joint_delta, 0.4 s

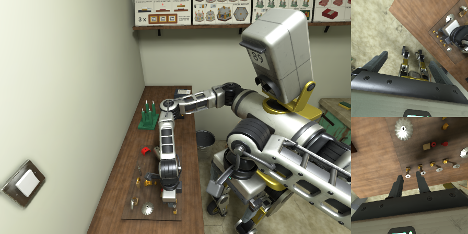R joints 83 18 -96 84 -96 81 97, 469 -43 118, 0 0 -100, -50 -86 0, 34. L joints 119 40 -91 107 117 -100 69, 379 140 378, 0 0 -100, 0 -100 0, 110. Torso joints 477. Base. Camera 596 275 809, -36 -71 -61, -88 47 -3

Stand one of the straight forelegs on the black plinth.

R495487499505493495520500 B500500500
